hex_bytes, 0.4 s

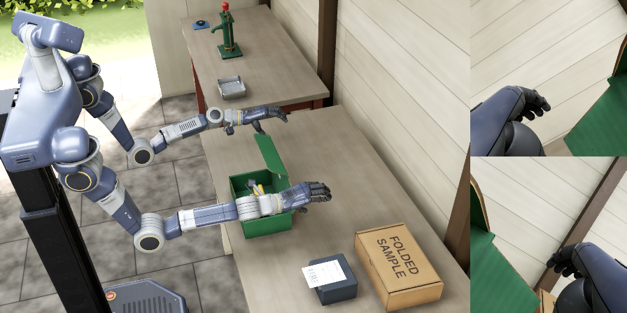R 162 1117 1155, 64 72 28, 71 -69 16, 78, tips 15 0 124, 21 93 125, 4 93 125, -13 94 122, -27 93 108. L 66 1113 1554, 70 71 1, -70 69 -16, 78, tips 15 0 125, 21 -93 125, 4 -93 125, -12 -94 121, -28 -95 107. Base. Camera 1314, -5 62 78, 100 8 0

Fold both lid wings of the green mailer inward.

8008008008008008003098008008008008008008008008008008008008008008008067EB83B7F48008052F6800800800800800800800800800800800800800800800800800800
